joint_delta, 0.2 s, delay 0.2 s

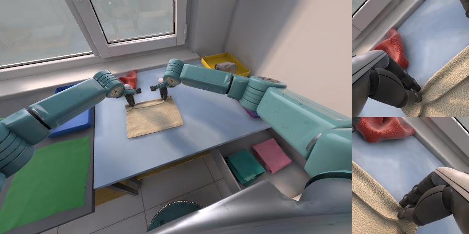R joints 79 27 -72 80 40 -67 56, 664 -130 729, -6 5 -100, 100 0 -6, 0, tips 17 35 125, 24 51 126, 4 50 125. L joints 88 13 -86 67 48 -60 58, 675 34 730, -6 -5 -100, -99 11 6, 0, tips 14 -37 125, 21 -50 126, 4 -49 125. Torso joints 163. Base. Head -20 54. Camera 202 -25 1204, 55 -20 -81, -34 -94 0

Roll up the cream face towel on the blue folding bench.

R498513495534466501533499t500520493i496487494m500494497 L500517497541463503529500t503479492i499512495m501505497 B500500500
